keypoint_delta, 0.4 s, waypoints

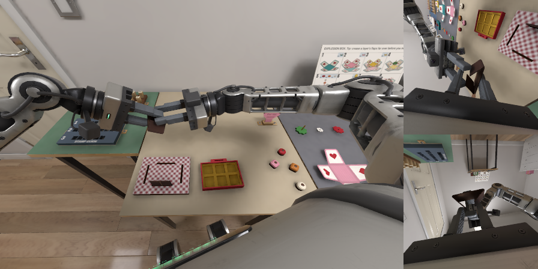R -114 247 275, -97 7 -22, 23 15 -96, 30. L -129 259 273, 76 58 28, -60 80 -2, 34. Base. Head -20 50. Camera 1266, 0 77 64, 100 0 0

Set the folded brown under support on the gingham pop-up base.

R500500500 L500500500520473501480527499 B500500500 E501500
